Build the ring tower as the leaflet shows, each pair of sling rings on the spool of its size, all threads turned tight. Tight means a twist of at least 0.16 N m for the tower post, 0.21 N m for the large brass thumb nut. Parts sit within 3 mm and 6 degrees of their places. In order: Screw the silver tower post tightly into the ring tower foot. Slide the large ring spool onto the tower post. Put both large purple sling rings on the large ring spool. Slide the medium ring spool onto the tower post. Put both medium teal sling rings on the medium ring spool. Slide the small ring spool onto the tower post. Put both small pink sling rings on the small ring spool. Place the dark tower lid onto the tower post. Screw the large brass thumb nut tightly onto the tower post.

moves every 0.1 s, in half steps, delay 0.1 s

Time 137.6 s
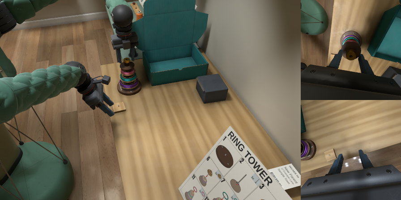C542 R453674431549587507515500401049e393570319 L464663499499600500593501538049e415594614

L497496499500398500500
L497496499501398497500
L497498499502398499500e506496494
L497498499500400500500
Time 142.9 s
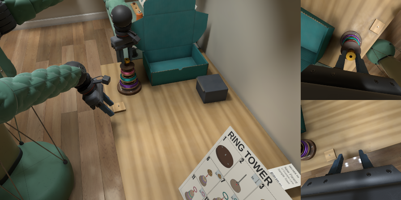C542 R453674431549587507515500401049e392570319 L464663499501600500415500448029e415600615

L497496499500474500510
L497496499500444500500e509494488
L497496499500418500500
L497496499500400500500
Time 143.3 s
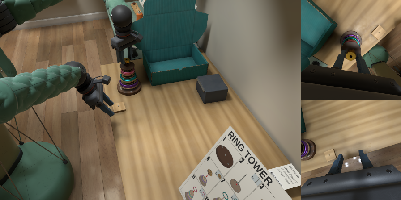C542 R453674431549587507515500401049e393570319 L464663499501600500433501426039e415599615

L497498499500396500500e507494491
L497498499500392500500
L497496497500394500500
L497496497500394500500e509500490
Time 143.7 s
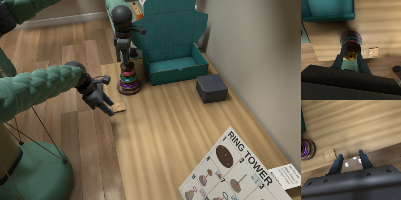C542 R453674431549587507515500401049e393570319 L464663499500600501505501400039e415597615

L497496499500396500500
L497496499500394500500e506492492
L497498499500392500500
L497496499500392500500
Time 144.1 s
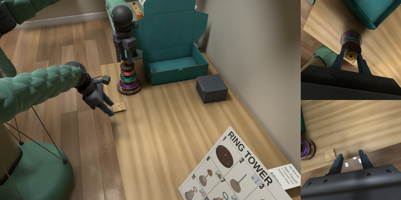C542 R453674431549587507515500401049e393570319 L464663499500600501575501434039e415596614

L497496499500394500500e506496494
L497496499500392500500
L497496499500392500500
L497498499500392500500e506494492
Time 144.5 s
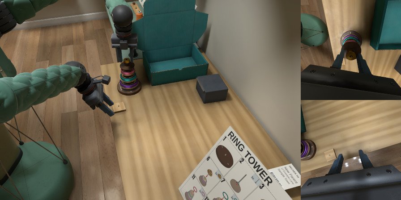C542 R453674431549587507515500401049e393570319 L464663499499600500600501509039e414595614

L499496498502392499500
L499496496502392499500
L497498497500396500500e506496494
L497496499499396498500
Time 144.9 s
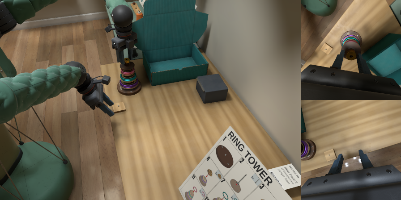C542 R453674431549587507515500401049e392570319 L464663499499600500562501578039e414594614

L498496501500394500500
L497498499500392500500e506492492
L497496499500392500500
L497494497502392499500
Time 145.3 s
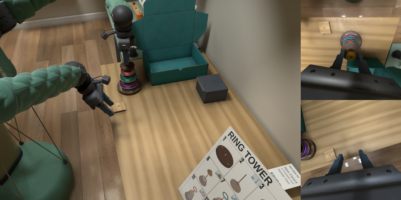C542 R453674431549587507515500401049e393570319 L464663499500600499487501599039e414592614

L497498499500394500500e507496491
L499498498500396500500
L497496499500414500500
L497496499500436500500e507498491
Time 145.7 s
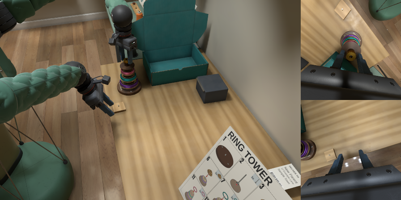C542 R453674431549587507515500401049e393570319 L464663499500600499421501562039e414590614

L497496499500464500500
L497496499
hold
hold
hold
